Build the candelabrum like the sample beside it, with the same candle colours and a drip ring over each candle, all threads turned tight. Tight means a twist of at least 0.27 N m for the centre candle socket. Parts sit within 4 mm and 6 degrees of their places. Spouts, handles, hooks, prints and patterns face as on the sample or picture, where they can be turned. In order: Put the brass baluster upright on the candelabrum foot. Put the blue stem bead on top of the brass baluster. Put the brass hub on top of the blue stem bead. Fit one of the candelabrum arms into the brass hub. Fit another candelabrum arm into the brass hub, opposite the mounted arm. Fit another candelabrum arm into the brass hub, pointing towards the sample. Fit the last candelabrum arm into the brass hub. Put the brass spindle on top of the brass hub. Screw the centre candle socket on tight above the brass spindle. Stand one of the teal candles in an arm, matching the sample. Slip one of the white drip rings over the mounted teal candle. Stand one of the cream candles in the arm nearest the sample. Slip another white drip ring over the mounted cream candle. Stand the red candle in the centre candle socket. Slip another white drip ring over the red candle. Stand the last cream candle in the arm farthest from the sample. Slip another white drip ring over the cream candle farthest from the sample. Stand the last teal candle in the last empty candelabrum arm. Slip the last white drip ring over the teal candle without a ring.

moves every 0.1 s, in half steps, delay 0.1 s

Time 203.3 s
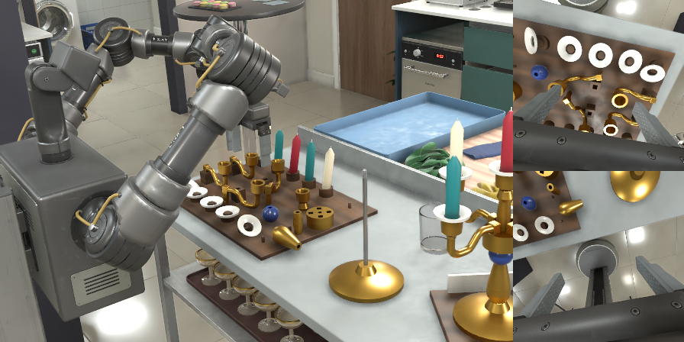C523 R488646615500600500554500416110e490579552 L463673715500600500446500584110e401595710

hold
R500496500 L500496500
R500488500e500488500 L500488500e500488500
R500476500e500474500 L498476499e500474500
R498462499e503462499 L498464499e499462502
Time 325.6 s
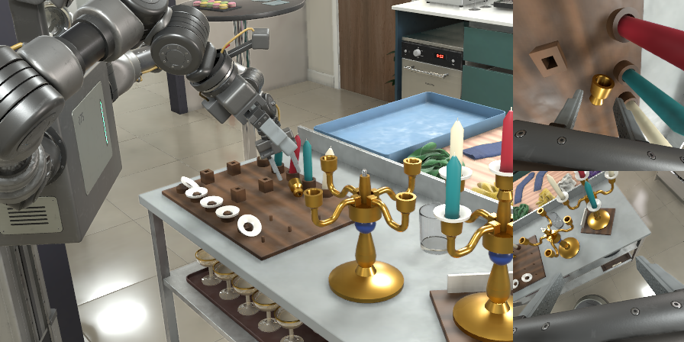C523 R502594507556578528535508407110e426555440 L511706727533594491594468514047e435607732

hold
L507512498507502498500
L514524494514504494500
L517536493513504493500
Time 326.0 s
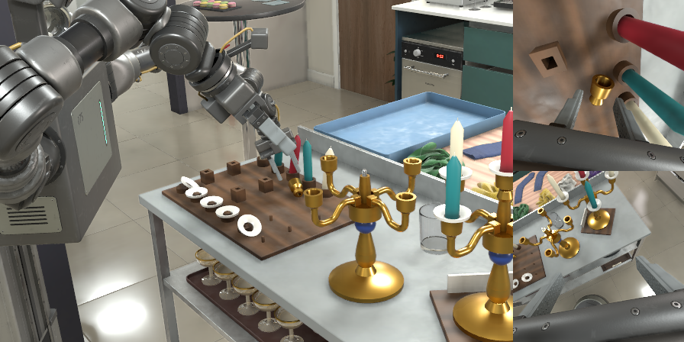C523 R502594507556578528535508407110e426555440 L511707727534594492594467513047e435607732

L516542495508502496500e520526490
L515538498e520530490
L511528499e513520492
L504514499e506508495
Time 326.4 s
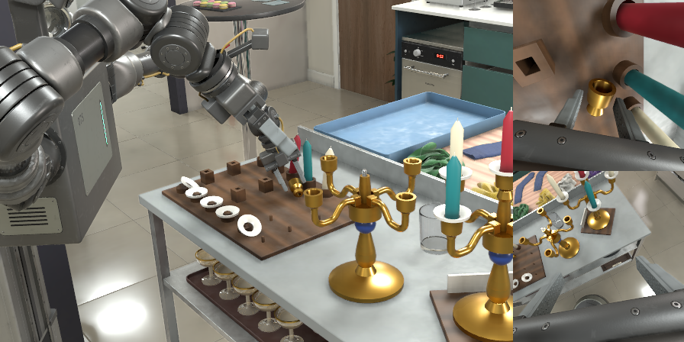C523 R502594507556578528535508407110e426555440 L515715726536593498593464509047e440612730

Le503504499
hold
L500498500500502500494
hold
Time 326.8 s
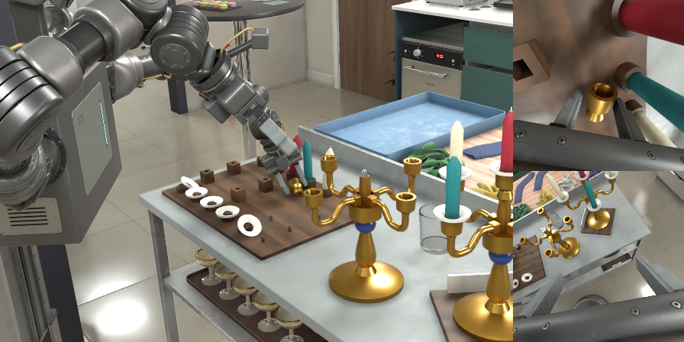C523 R502594507556578528535508407110e426555440 L515717726536593498593464509047e440613729

L500500500500500500500
L500500500500500500494
hold
L498500499500500500494
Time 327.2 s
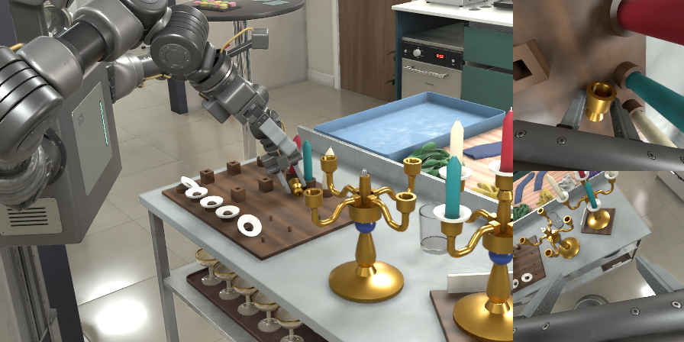C523 R502594507556578528535508407110e426555440 L516716726537593497593464508037e440613729

hold
hold
hold
hold
L491480495
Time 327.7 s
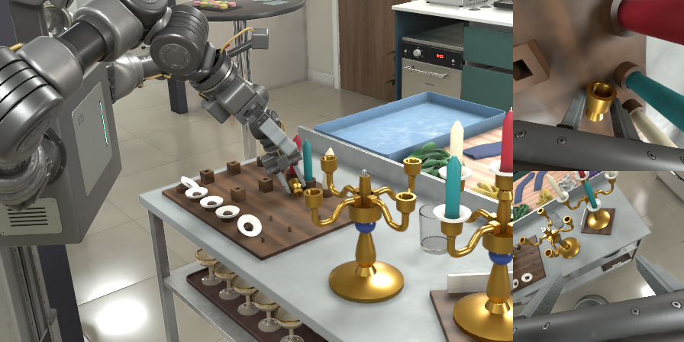C523 R502594507556578528535508407110e426555440 L515716726537593497593464508037e440613729

L482458490
L486446485504508495500
L491446481505516491500
L503454478507524485500
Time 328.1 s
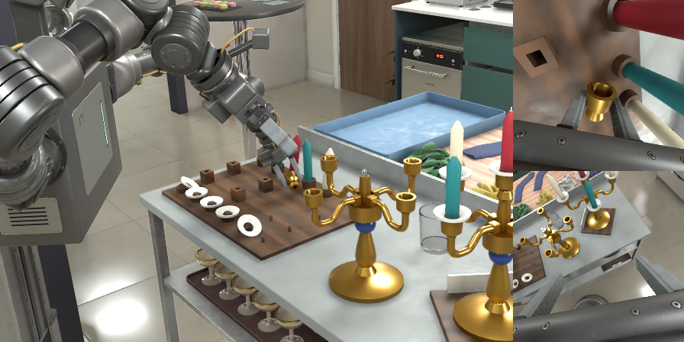C523 R502594507556578528535508407110e426555440 L513709724538592497592462504037e435610732

L514464475510530482500
L520472475512532481500
L523476474512532481500
L523482474512532481500
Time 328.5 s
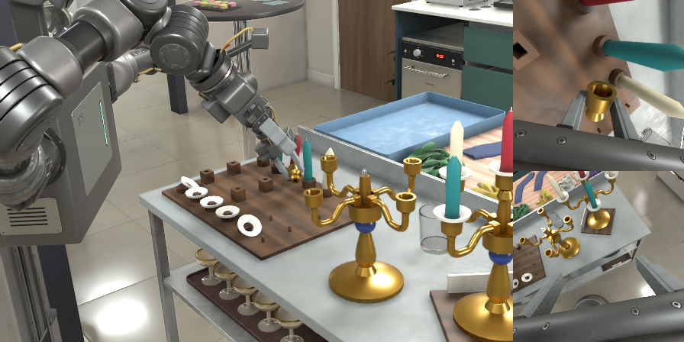C523 R502594507556578528535508407110e426555440 L516701719548587495586451482037e430609734

L522486469512530481500
L522490469515528479500
L523492467515530479500
L524496470517528480500
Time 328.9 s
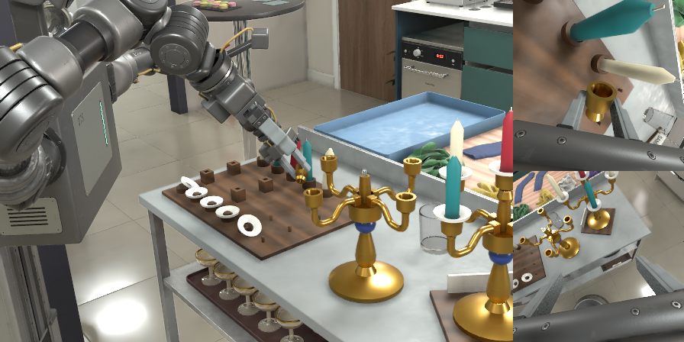C523 R502594507556578528535508407110e426555440 L520699712559580492572443459037e429610734

L525496468517528480500
L523496465517528478500
L523494465517526478500
L523496467519524479500e519504493
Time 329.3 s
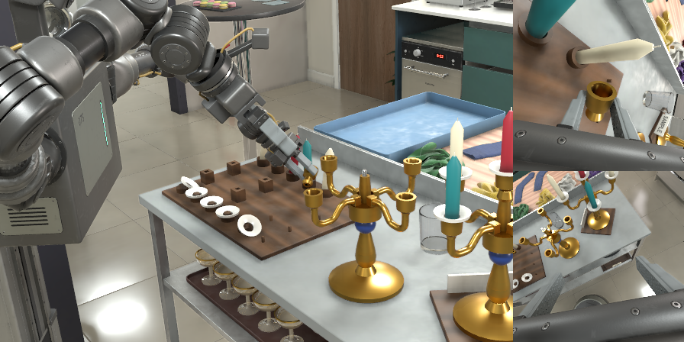C523 R502594507556578528535508407110e426555440 L526698705568572488552440439037e430611734

L522496469520524477500
L525494468522524477500
L523496467522524477500
L523496467522522477500
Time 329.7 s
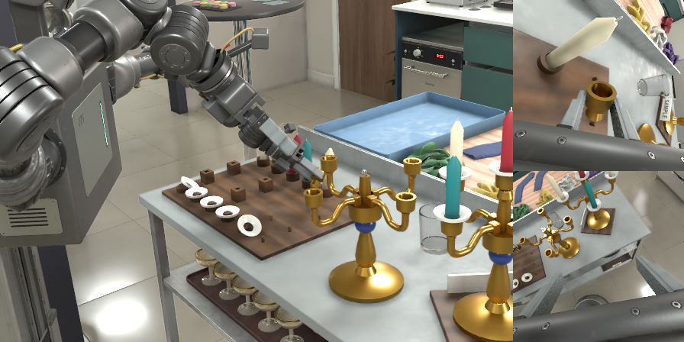C523 R502594507556578528535508407110e426555441 L532698698577562485528445421037e435614732

L522496469522520477500e516526490
L523494467524520476500e514528490
L521496467524520476500
L522498469524518476500
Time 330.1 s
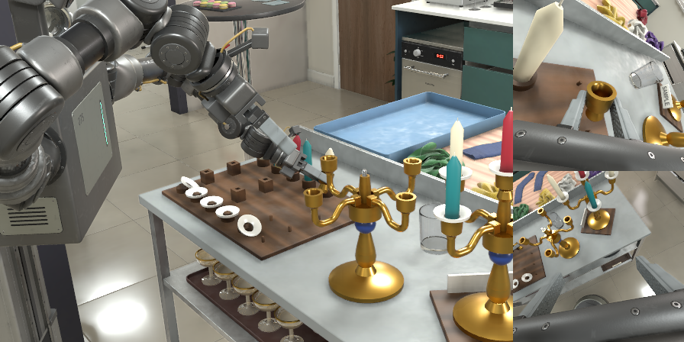C523 R502594507556578528535508407110e426555440 L536697692584552483510455411037e437618730

L522502471526518477500
L519508472526516477500
L517512474526516477500
L516516476526516477500
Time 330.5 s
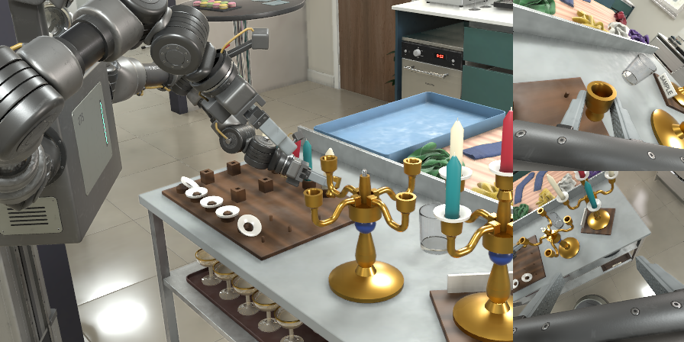C523 R502594507556578528535508407110e426555440 L541699685590540481490475404037e444625725

L515520479527514475500
L512524481524512476500
L510528482524510478500
L509530486517506484500e510550474
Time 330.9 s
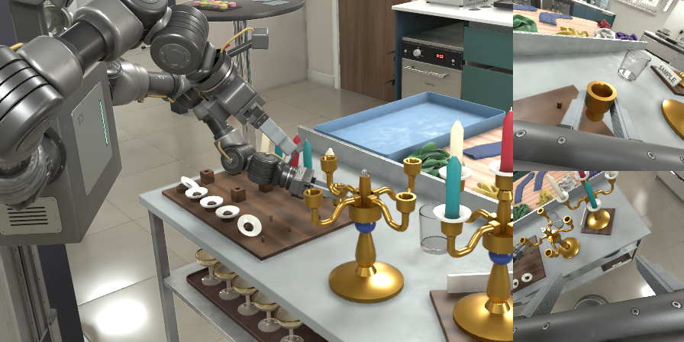C523 R502594507556578528535508407110e426555440 L543703682593529478480493402037e448632721

L505532491509502490500
L501520498503500497500
hold
hold
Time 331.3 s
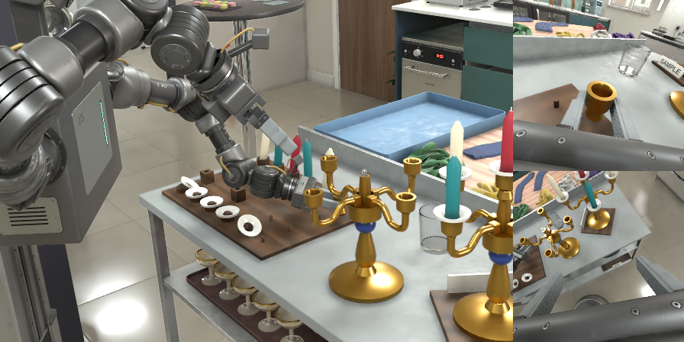C523 R502594507556578528535508407110e426555440 L544708680594525478478500403037e449640717

hold
hold
L500502500
L500508500
L500514500501500498500
